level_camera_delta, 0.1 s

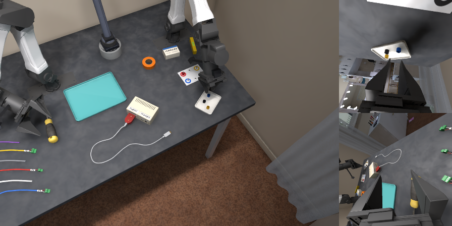R -406 830 414, 83 49 -29, -55 57 -61, 75. L 197 900 625, 23 83 -50, 91 0 41, 26. Camera 1730, 3 87 49, 100 -4 0

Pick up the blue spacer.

R500500500 L502504501500500500500
